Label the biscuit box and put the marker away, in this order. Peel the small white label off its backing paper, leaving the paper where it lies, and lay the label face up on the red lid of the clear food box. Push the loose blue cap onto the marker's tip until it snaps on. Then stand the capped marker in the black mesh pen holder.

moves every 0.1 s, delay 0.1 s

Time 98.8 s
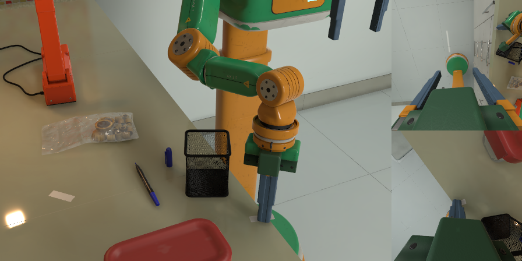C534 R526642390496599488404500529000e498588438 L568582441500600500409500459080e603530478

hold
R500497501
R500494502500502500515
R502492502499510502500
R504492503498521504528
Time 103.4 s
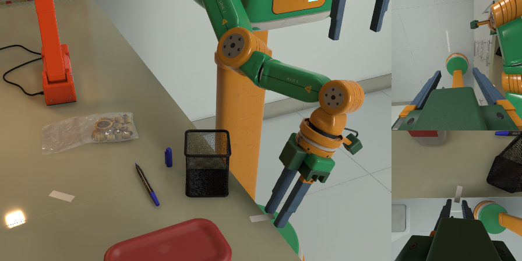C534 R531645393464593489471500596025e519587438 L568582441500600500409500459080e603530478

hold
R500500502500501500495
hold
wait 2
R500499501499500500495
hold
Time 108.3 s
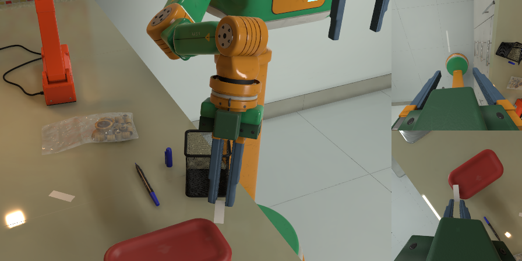C534 R505618373493596472402499520014e489575434 L568582441500600500409500459080e603530478

R485500489501482500500
R485500489501482500500
R486500490501483501500
R489501493500486501500
R493503496500490501500
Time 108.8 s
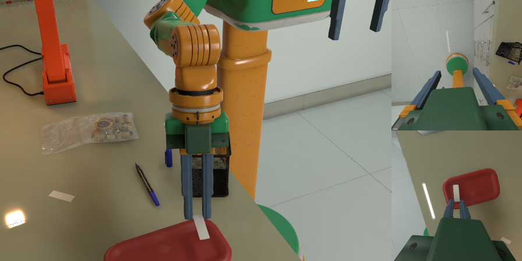C534 R497619367503597474401500488014e490570433 L568582441500600500409500459080e603530478

R495508498500495501500
R497511500
R499508501
R500503502499500500500
hold
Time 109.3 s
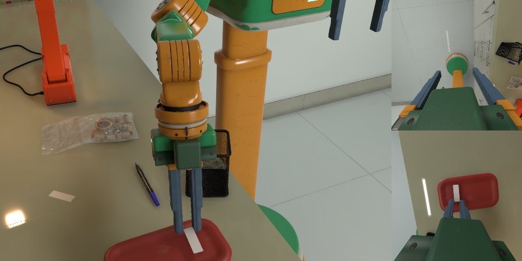C534 R495623365505597475402500482014e492569432 L568582441500600500409500459080e603530478

R501499503
hold
hold
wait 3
R501499503
R501499504
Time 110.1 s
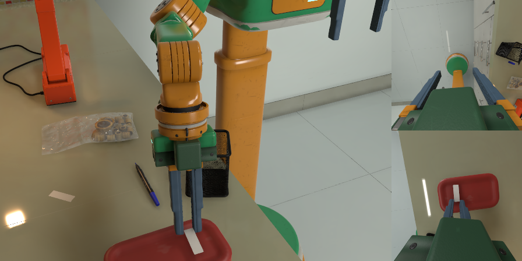C534 R495623366505596474402500482014e492569432 L568582441500600500409500459080e603530478

hold
hold
R501499502
hold
R500500504501500500500
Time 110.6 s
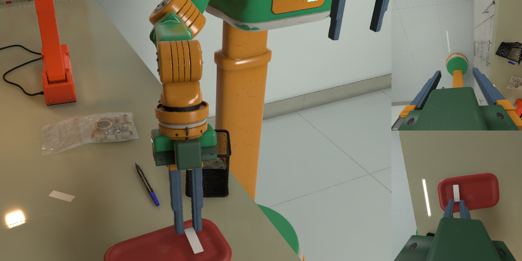C534 R495623366505597474402500482014e492570432 L568582441500600500409500459080e603530478

R498502506502500501500
R497503506502499501500
R497502505502499501500
R498502504
R500502504
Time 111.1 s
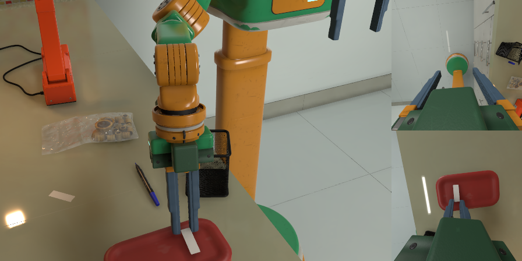C534 R494624367504597478402500481014e493568432 L568582441500600500409500459080e603530478

R501502503
R501502503
R501502503
R500502503
R500502503
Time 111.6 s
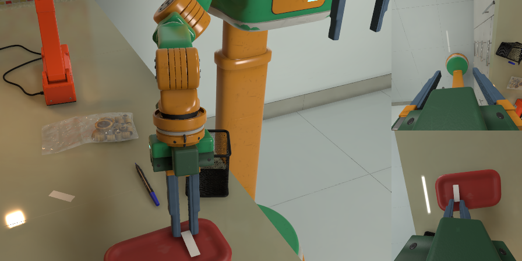C534 R494626367504597478402500481014e493569432 L568582441500600500409500459080e603530478

R501502503
R501499503
hold
hold
hold
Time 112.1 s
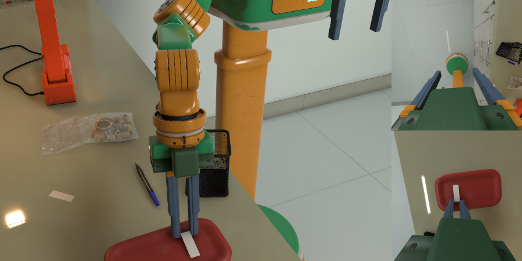C534 R494626367504597478402500481014e493569432 L568582441500600500409500459080e603530478

hold
hold
R500499503500500500505
hold
R501499503500500500505
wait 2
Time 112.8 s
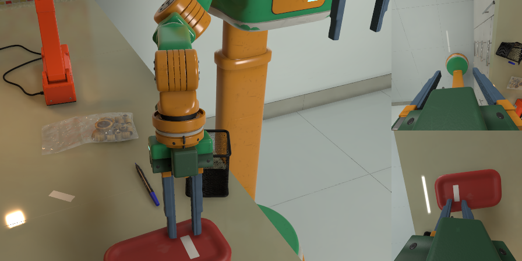C534 R494626367504597478402500481024e494569432 L568582441500600500409500459080e603530478

R501498503
R501496503
R500492503
R500489503
R500491503
R501495503
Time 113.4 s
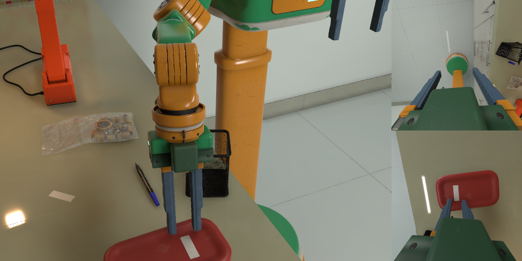C534 R494623367504597478402500481024e493567432 L568582441500600500409500459080e603530478

hold
hold
hold
R498501498497501501500
R496501493493502502500
R495501489490502502500
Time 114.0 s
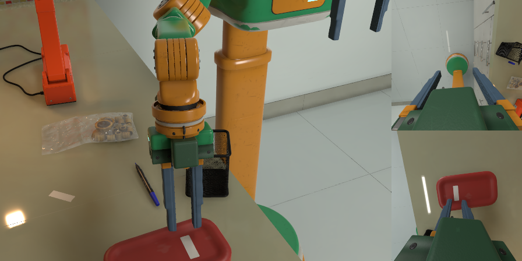C534 R493623366503597475402498482024e492569432 L568582441500600500409500459080e603530478

R495502489489502502500
R496505492
R498506497497501501500
R500504500
hold
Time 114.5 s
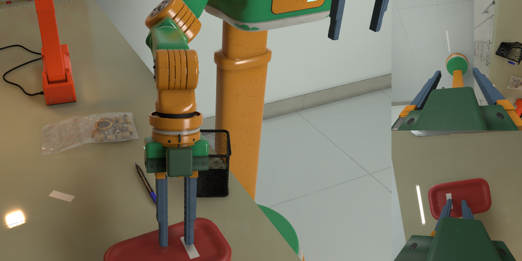C534 R491625361499593464401493485024e490572433 L568582441500600500409500459080e603530478

hold
hold
R501500503
R501501503
R501502503
R500502503
